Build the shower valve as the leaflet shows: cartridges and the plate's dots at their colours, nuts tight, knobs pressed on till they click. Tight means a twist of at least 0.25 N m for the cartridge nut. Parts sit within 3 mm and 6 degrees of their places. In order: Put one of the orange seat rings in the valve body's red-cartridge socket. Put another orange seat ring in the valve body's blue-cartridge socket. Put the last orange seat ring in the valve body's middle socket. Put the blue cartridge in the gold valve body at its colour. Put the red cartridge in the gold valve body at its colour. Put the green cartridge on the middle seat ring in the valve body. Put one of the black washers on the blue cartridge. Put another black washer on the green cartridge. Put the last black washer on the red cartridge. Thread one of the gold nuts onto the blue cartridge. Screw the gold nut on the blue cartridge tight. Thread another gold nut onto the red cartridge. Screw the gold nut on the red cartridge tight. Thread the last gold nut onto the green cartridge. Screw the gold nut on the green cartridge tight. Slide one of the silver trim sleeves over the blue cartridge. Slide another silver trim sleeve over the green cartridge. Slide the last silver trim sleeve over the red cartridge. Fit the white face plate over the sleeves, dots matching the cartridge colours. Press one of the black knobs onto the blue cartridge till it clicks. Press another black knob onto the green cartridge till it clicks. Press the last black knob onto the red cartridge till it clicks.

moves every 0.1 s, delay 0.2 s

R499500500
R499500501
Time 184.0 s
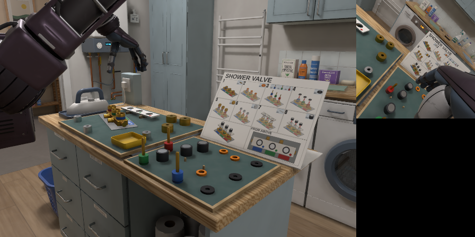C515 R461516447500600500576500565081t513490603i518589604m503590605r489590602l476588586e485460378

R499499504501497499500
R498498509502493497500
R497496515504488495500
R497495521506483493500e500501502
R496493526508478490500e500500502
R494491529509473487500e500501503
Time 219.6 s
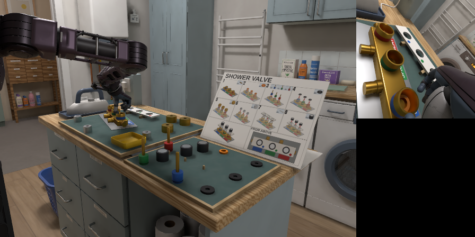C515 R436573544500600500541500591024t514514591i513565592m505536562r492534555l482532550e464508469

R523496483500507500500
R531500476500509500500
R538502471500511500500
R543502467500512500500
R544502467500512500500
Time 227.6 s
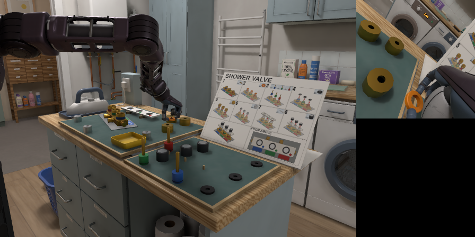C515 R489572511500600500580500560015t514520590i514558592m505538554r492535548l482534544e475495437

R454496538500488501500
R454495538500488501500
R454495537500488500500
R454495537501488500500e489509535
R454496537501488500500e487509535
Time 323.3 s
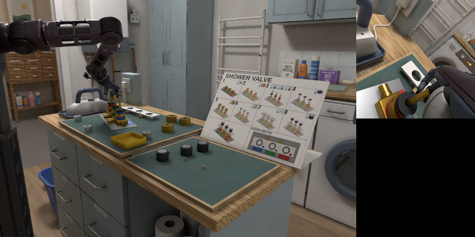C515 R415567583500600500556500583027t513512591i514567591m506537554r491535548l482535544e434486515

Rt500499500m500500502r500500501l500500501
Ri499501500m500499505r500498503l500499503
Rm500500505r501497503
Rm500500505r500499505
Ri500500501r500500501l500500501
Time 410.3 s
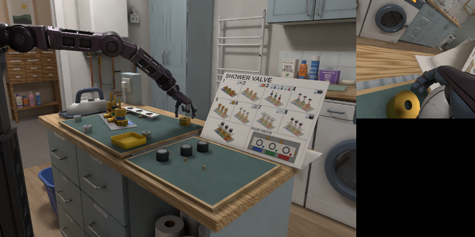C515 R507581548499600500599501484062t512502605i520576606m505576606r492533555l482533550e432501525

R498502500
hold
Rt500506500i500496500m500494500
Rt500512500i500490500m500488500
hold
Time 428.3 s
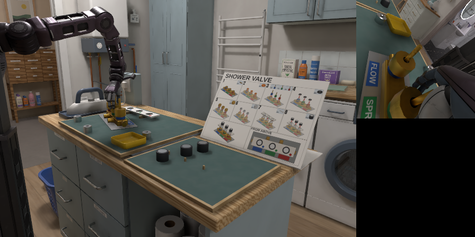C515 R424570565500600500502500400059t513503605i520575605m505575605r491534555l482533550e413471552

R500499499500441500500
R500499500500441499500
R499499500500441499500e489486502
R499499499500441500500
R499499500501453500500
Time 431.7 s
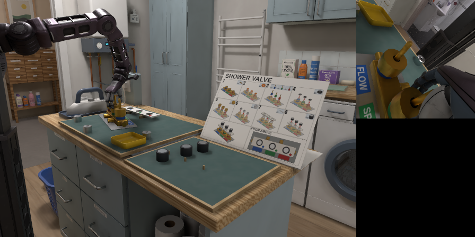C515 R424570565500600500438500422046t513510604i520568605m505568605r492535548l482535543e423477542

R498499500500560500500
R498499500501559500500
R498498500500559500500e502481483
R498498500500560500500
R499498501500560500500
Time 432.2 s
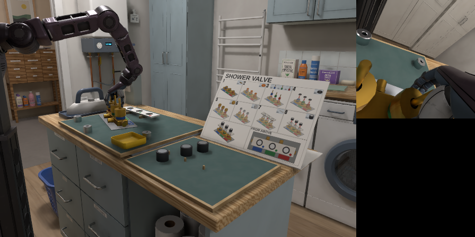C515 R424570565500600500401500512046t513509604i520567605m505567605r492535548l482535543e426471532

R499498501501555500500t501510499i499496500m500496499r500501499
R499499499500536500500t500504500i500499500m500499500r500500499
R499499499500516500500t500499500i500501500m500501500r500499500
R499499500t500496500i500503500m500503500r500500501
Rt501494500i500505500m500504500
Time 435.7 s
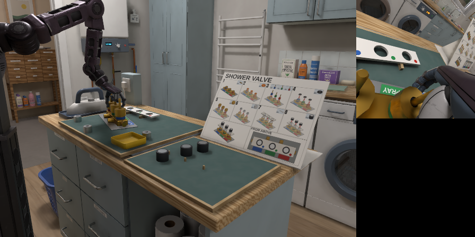C515 R424570564500600500600500501059t513503604i520575605m505576606r492534555l482533550e406461553

R500499500t500512500i500488500m500488500
Rt500512500m500488500
Rt500501500i500499500m500501499
Rt500505500i500499500m500501499r500500498l500500499
Rt501510499i499498500m500498499l500500498
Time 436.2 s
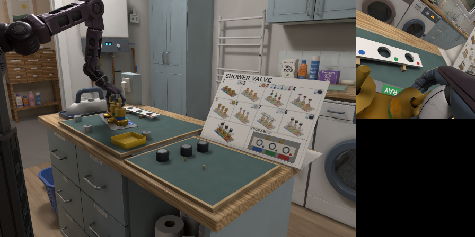C515 R424570565500600500600500501047t513510605i520569606m505569606r492534555l482533550e406461553

Rt501509499i499496500m500496499r500500497
R499500499t501511499i499492499m500492499l501500498
Ri500491499r500500498l501500498
Rr500500498
Rt501511499r500500498l500500498
Rr500500498l500500498
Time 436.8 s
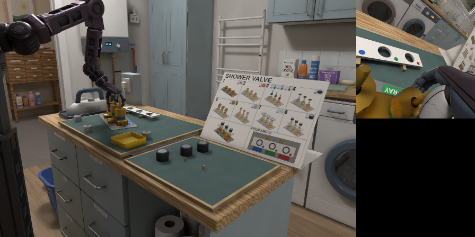C515 R424570565500600500600500501046t513511605i520569605m505569605r492534551l483533546e407461553

R499500500500512500500
R500500499500534499500r500500498l500500498
R499500500500552499500
R499500500500559500500
R498500499500560501500t501513498r499501499l500501499
R498500499500559501500
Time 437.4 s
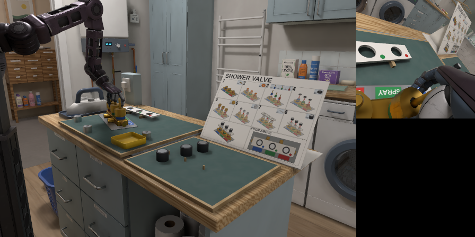C515 R424570565501600500588499453046t513510605i521569605m505569605r492534549l482533544e405464556

R498500499500560500500
R498499499500560500500
R498499499500560500500t501512499r500501499l500501500
R498500499500559500500
R498499499500559500500
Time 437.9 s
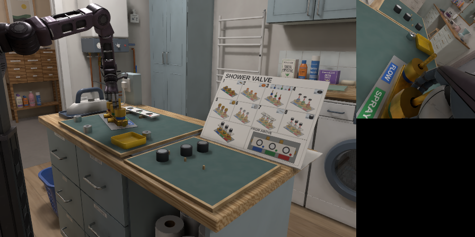C515 R424570565500600500506500400046t513510604i521569605m505569605r491535548l482534543e416473550

R498499499501560500500
R498499499501559500500
R498499500500559501500e513500478
R498499500500559501500
R498499500500559500500
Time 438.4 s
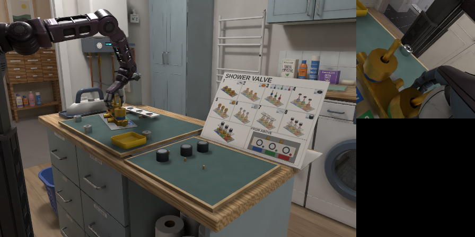C515 R424570565501600500417501444046t513510605i521568605m505568605r491535547l482535543e425477539

R498499500500560500500
R498499500500560500500i498495500m500496500r500501500
R498499500501560500500
R498499501501560500500
R499499500500547500500t500507500i500497500m500498500
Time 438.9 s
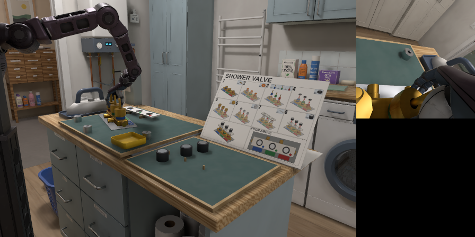C515 R424570565500600500409500542046t513509605i520568605m505568605r492536547l482535543e427469528

R498499499500525500500t501500500i501500500m500500499r500499500
Rt501497500i501502500m500502500
R499499500500500500500t501495500i500504500m500503500
R499500500t500494500i500507500m500506500r500500501l500500501
Rt500496500i500505500r500499503l500500503
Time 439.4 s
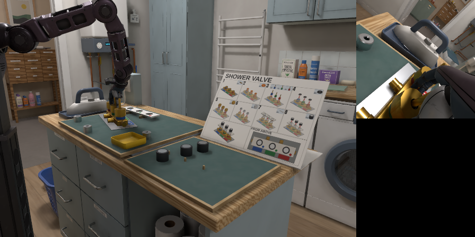C515 R424570565500600500443500582051t513507605i521570606m505570606r492535547l482535543e428467521

Rt500498500l500498504
Ri499501500r500499506l500499502
Rl501498503
Rl501499503
R499500501500488500500r500500502
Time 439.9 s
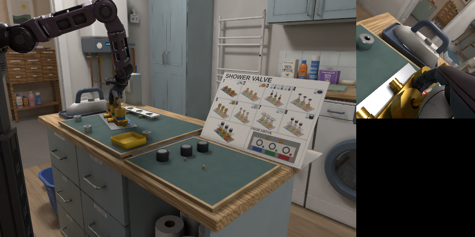C515 R424570565500600500443500582060t513503605i520575606m505575605r492534552l481534546e428467521

R499499501501466500500t500501500
R499500500500448499500l500500501e494512531
R499501499499441499500
R498501499499441500500
R499500499499441500500
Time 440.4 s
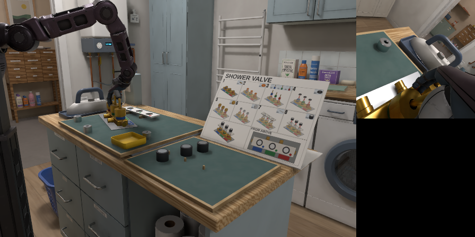C515 R424570565500600501406500535059t513503605i520575606m505575605r492534555l482533550e426470531

R500499499500441500500
R500499499500441499500e494515520
R499499500500441499500
R498499500500441499500
R499499500500441500500e484496524
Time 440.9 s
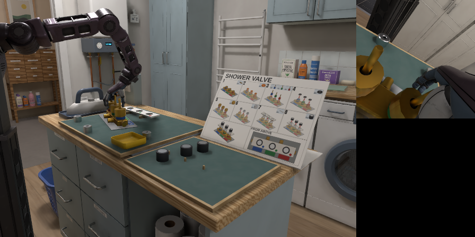C515 R424571564500600500415500447059t513504605i520575606m505575605r492534555l482533550e424478540

R499499500500440500500
R499500500500441499500
R499499500500441499500
R499499500500441500500
R499499499500441500500
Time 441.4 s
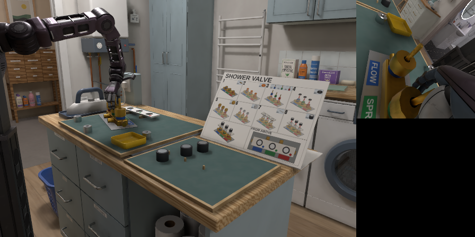C515 R424571565500600500503500400059t513504605i520575606m505575605r492534555l482533550e415472550

R499499499500442500500
R500498499500441499500
R500499500500441499500
R500499500500441500500
R499499499500454500500
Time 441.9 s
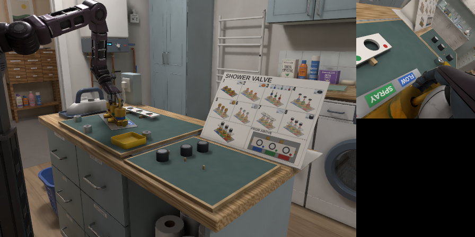C515 R424571565501600500592499460059t513504605i520575606m505575605r492534555l482533550e406463555

R498500499501475500500
R499500500501492500500
hold
hold
hold
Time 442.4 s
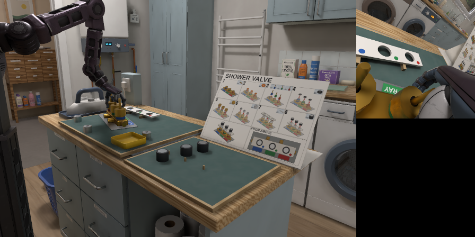C515 R424571565500600500600500502059t513504605i520575606m505575605r492534555l482533550e407462553

hold
hold
Rt500505500i500495500m500494500
Rt500511500i500489500m500488500
Rt500511500m500488500
Rt500510500m500499500
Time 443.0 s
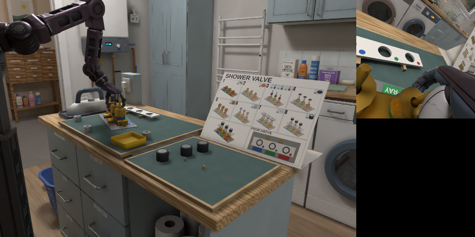C515 R424571565500600500600500501051t513508605i520571606m505571606r492534555l482533550e407462553

Rt500510499i500497499m500495498r500500499l500500499
Rt501524495i499490498m500488496r500500497l500500498
Rt503533490i499483497m500482494l501500498
Rt503532491m500482495l501501498
Rt503534489i498480496m500479494r500500498l501501498
Ri498480497r500500498
Rm500480495r500500498l500500498
Rr500500498l500500498
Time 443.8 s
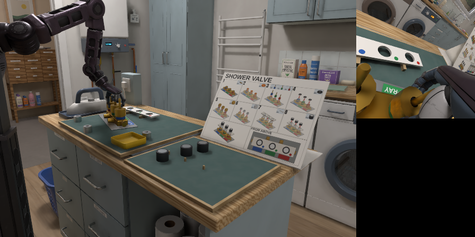C515 R424571565500600500600500501044t513512604i520568605m505568605r492534551l483534546e407462553

R499499500500511500500e494500505
R499499500500531500500t503535489r500500498l500500498
R499500500500546500500t503532491i498483497m499482495r500501498
R498500500500553500500t504534490l500501499
R499499500500554500500t505536489i498482497m499481495
R498499499500554500500r499501499
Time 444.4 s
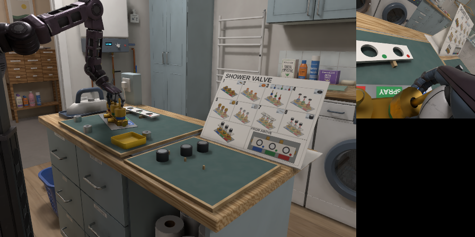C515 R424571565500600500591500459044t512511604i520568605m505568605r492534548l482534544e405463556

R498500499500554501500l500501499
R498500499500554501500
R499499499501553500500
R499499499500553500500
R499499499500552500500
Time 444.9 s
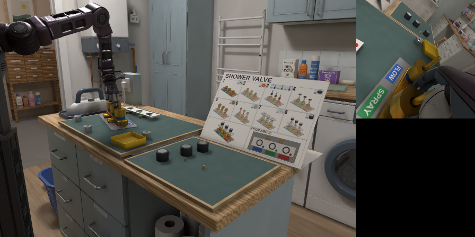C515 R424571565500600500521500402044t513511605i521568606m504567605r491535547l482535543e414472551

R499499499500553500500
R498499499501553500500
R498499499501553500500
R498499499500553500500
R498499499500553500500e509495482
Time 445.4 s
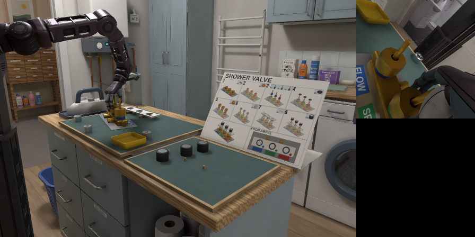C515 R424571565500600500435500424044t513511605i521568606m504567605r491535547l482535543e423478542

R498499499500546500500
R498499499500534500500
R498499499500525500500
R498499499500521500500
R498499499500521499500
